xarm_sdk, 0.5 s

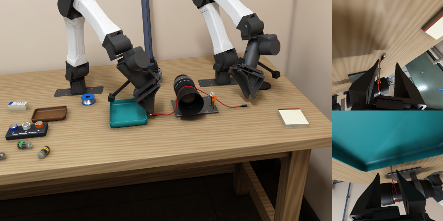R 313 -3 837, 4 60 -80, -100 5 -1, 43. L 273 362 840, 51 -38 -77, 86 28 44, 44. Camera 1436 20 1461, -87 2 -49, 5 100 -5
right.set_servo_cartesian([312.9, -3.1, 837.5, -179.2, 37.2, -92.6])
right.set_gripper_position(491)
left.set_servo_cartesian([272.8, 362.3, 839.9, 150.6, 27.7, 93.1])
left.set_gripper_position(497)

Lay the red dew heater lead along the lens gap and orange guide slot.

right.set_servo_cartesian([322.2, -44.2, 903.2, -177.9, 36.9, -92.3])
right.set_gripper_position(503)
left.set_servo_cartesian([258.4, 392.5, 907.0, 152.1, 25.5, 97.7])
left.set_gripper_position(509)
